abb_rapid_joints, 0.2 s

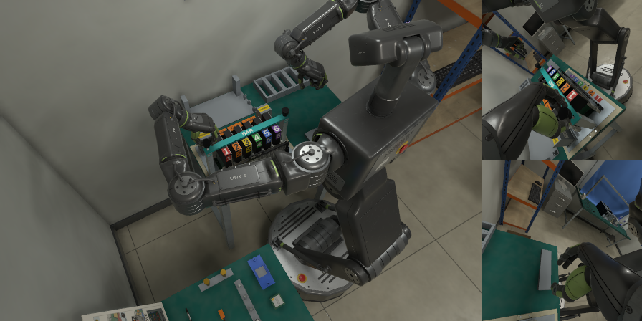R joints 116 16 -115 106 -53 103 24, 340 -117 217, -1 -1 -100, -58 -81 1, 38, tips 15 20 124, 24 73 125, 6 74 125, -10 40 66, -21 39 60. L joints 87 68 -87 92 -54 90 90, 401 319 185, 0 -1 -100, 39 92 -1, 19, tips 15 -29 124, 24 -64 125, 6 -62 125, -10 -42 56, -22 -42 51. Torso joints 464. Base. Camera -205 627 1136, 42 -32 -85, -63 -78 -2
T_ROB_R: MoveAbsJ [115.7,16.4,-114.6,105.9,-53.4,102.6,24.4], vmax, fine, tool0;
T_ROB_R: g_MoveTo 38.0;
T_ROB_R: Set_thumb [15.3,20.5,124.1];
T_ROB_R: Set_index [23.9,73.2,125.3];
T_ROB_R: Set_middle [5.8,73.9,125.2];
T_ROB_R: Set_ring [-9.8,40.0,65.8];
T_ROB_R: Set_little [-21.1,38.7,59.6];
T_ROB_L: MoveAbsJ [87.3,68.4,-87.4,91.7,-53.6,89.5,89.8], vmax, fine, tool0;
T_ROB_L: g_MoveTo 19.1;
T_ROB_L: Set_thumb [14.7,-28.9,123.9];
T_ROB_L: Set_index [23.6,-63.8,125.1];
T_ROB_L: Set_middle [5.6,-62.3,124.6];
T_ROB_L: Set_ring [-10.0,-42.5,55.8];
T_ROB_L: Set_little [-21.9,-41.6,50.7];
Set_torso [463.8];
Set_base [0.0,0.0,0.0];

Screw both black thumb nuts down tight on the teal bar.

T_ROB_R: MoveAbsJ [116.3,10.4,-113.7,106.5,-57.2,102.3,16.5], vmax, fine, tool0;
T_ROB_R: g_MoveTo 38.2;
T_ROB_R: Set_thumb [15.1,20.6,124.1];
T_ROB_R: Set_middle [5.7,74.2,125.1];
T_ROB_R: Set_ring [-9.8,39.9,65.8];
T_ROB_R: Set_little [-20.7,38.8,59.7];
T_ROB_L: MoveAbsJ [87.4,68.3,-87.4,91.8,-53.6,89.7,90.0], vmax, fine, tool0;
T_ROB_L: g_MoveTo 4.4;
T_ROB_L: Set_thumb [16.8,-51.0,116.1];
T_ROB_L: Set_index [21.8,-52.3,121.2];
T_ROB_L: Set_middle [5.3,-52.4,120.2];
T_ROB_L: Set_ring [-10.2,-42.6,55.7];
T_ROB_L: Set_little [-21.4,-41.4,51.0];
Set_torso [462.9];
Set_base [0.1,0.1,0.0];
